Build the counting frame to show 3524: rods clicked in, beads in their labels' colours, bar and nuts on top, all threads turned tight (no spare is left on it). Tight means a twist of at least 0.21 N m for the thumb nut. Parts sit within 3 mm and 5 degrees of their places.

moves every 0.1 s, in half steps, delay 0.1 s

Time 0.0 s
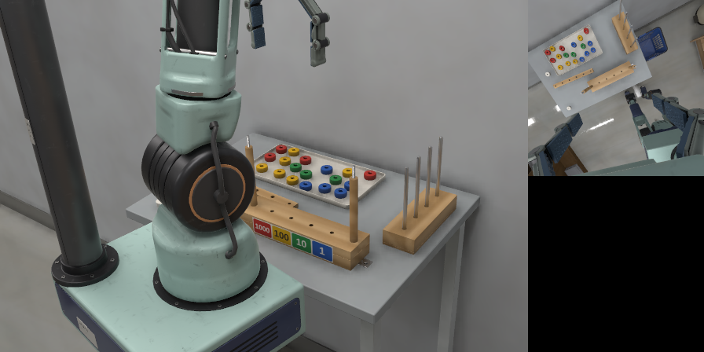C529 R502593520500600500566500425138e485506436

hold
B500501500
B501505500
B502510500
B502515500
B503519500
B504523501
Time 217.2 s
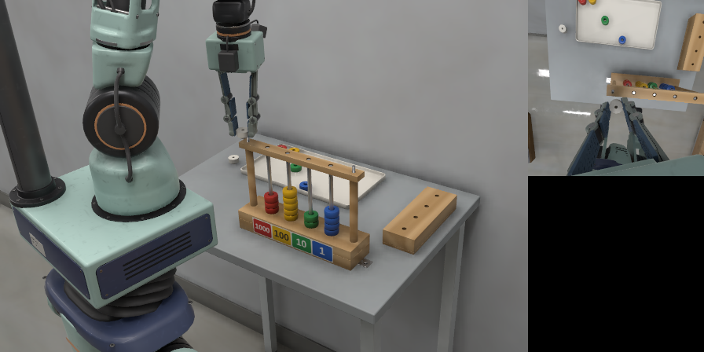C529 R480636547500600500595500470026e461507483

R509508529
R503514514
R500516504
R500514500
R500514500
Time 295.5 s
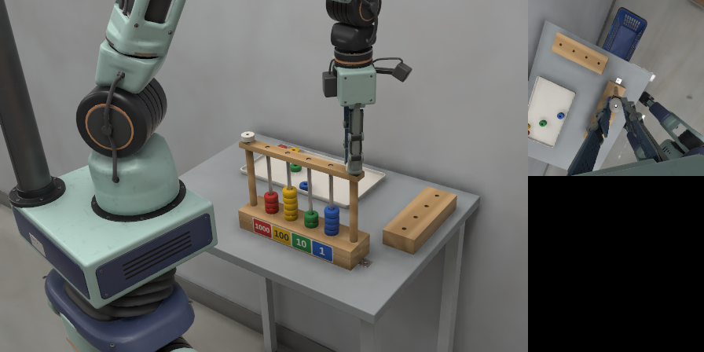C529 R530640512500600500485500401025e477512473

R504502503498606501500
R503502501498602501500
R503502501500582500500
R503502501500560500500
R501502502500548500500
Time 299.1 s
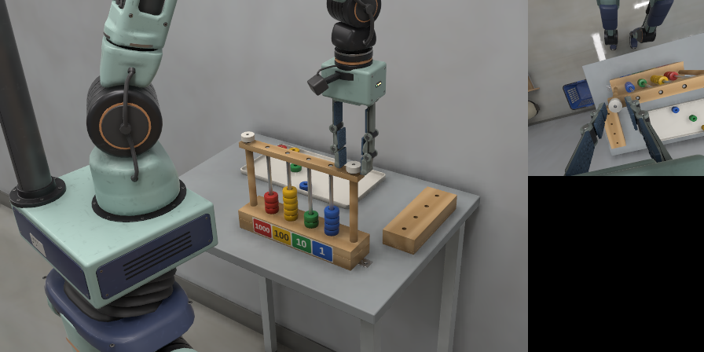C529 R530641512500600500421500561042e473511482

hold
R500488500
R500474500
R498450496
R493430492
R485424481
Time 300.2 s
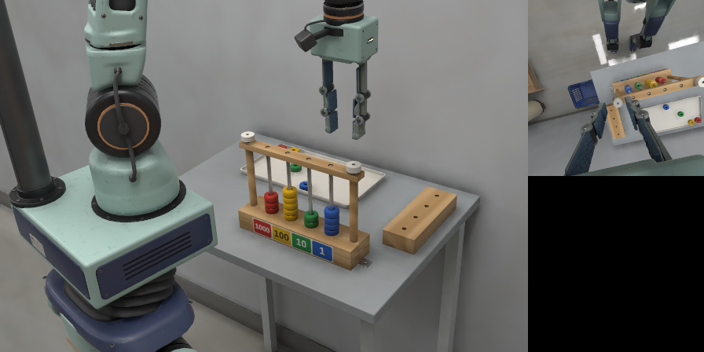C529 R525619506501600501421500561042e454505477

hold
hold
hold
hold
hold
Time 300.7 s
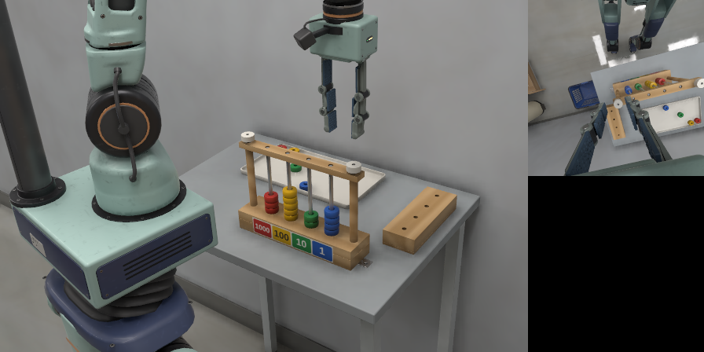C529 R525619506500600500421500561042e454505477

hold
hold
hold
hold
hold
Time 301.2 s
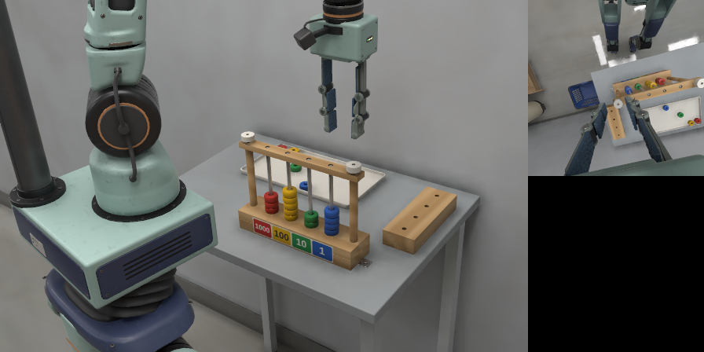C529 R525619506500600500421500561042e454505477

done
